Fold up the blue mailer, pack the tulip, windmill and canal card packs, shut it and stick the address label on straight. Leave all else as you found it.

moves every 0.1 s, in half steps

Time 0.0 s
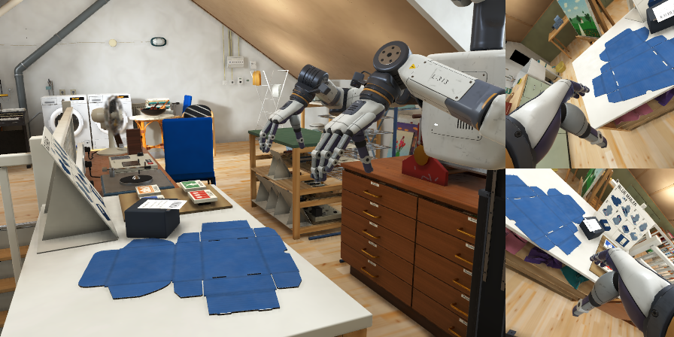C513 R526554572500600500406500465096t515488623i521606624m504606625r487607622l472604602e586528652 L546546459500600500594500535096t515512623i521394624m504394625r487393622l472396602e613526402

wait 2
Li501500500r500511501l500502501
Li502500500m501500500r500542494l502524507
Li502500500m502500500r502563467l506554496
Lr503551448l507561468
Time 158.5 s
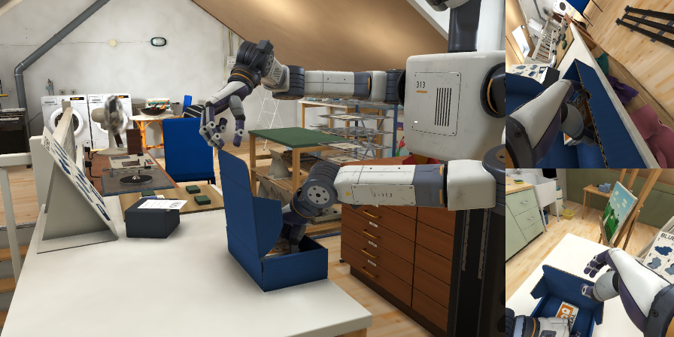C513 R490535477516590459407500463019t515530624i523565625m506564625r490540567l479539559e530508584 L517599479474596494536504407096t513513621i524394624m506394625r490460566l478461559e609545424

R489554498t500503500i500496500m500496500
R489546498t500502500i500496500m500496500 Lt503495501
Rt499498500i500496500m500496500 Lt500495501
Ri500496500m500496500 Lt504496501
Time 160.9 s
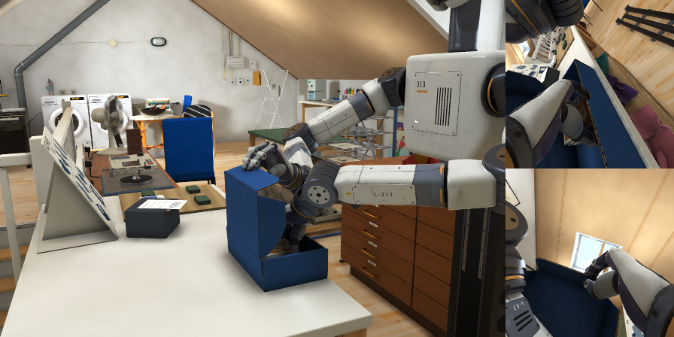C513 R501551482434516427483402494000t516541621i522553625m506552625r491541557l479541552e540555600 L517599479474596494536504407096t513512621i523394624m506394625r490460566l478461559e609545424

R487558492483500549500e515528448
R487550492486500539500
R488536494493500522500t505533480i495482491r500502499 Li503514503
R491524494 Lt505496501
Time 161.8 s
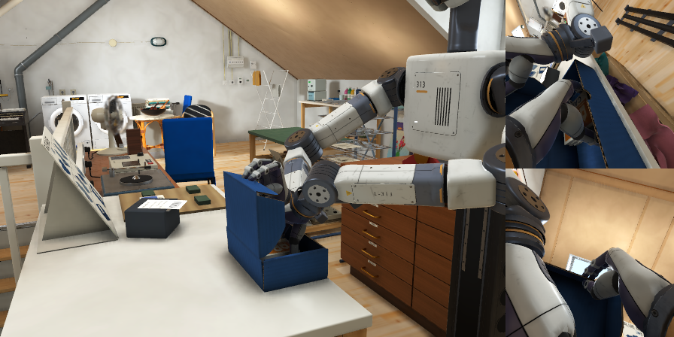C513 R501556482433488426512401505000t516539622i524551625m506552625r490543556l478541551e542559591 L518599479475596493536503407096t515511622i524397625m506394625r490460566l478461559e609544424

L531410471496488498500t502499502
Rt506534479 L541400437503474500500t500503501i499494499
L552424407507464500500t498503500i498489498e590454440
L556444392510458500500t500502499i498488497e605462444
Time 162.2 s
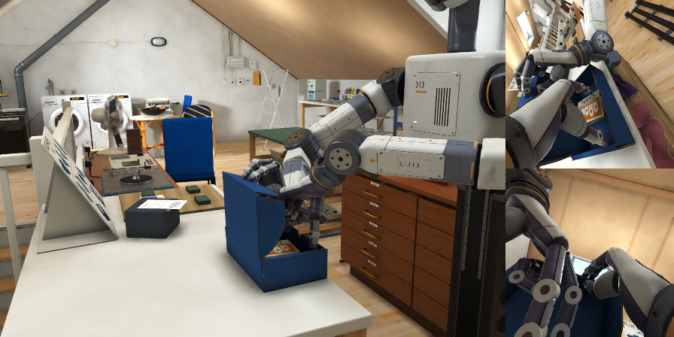C513 R500556481433488426512401505000t516539622i524551625m506553625r490543556l478541551e542558591 L527582469476597490550504413096t517511623i525401626m506394625r490460566l478461559e620535414

L555452383511454502500t498501499e610462452
L553456384513454501500t499501500e610466462
R504516502 L530464393516452499500e579470477
R517516507t507535479 L498482413520450493500
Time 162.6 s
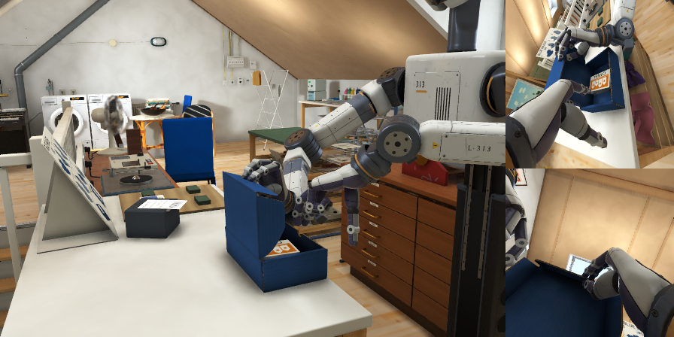C513 R501556481433488426512401505000t516539622i524551625m506553625r490543556l478541551e542559591 L537572447478597492575511434096t515513623i524398626m506394625r490460566l478461559e641528406

R527516510 L458498437521448488500
R530518511 L429510457523448484500
R530520511 L413520470526450482500
R530520511 L408524474526450482500
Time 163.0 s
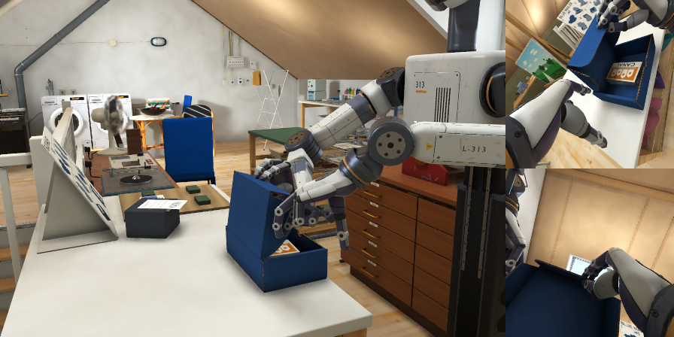C513 R507557484433489426511401505000t516539622i524551625m506553625r490543556l478541551e543560595 L529572438487599500592512462096t515512623i524398626m506394625r490460566l478461559e633530408

R530522511 L407524475526450482500
R530524511 L408524477525450483500
R530526511t508535478m498480488 L407524475526450484500
R529528509 L407526475526450484500e408500550
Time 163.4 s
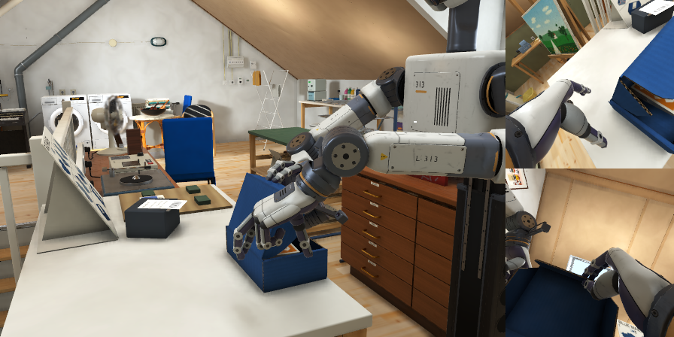C513 R515559487433489426511401505000t516539622i524551625m506553625r490543556l478541551e545563599 L509577433498598519600502502096t515512623i524398626m506394625r490460566l478461559e616532415

R519524506 L405528486525450483500
L401528501525452483500
L409530542518462487500
L425528584511478492500
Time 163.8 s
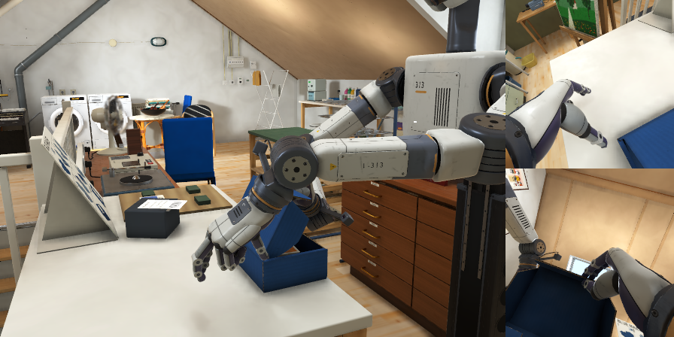C513 R517560488433489426511401505000t517539622i524551625m506553625r490543556l478541551e546564600 L491582434500594535594488532096t515512623i524398626m506394625r490460566l478461559e596532430

L439526616
L446524626500498500500e448502566
L455524617
L463520604
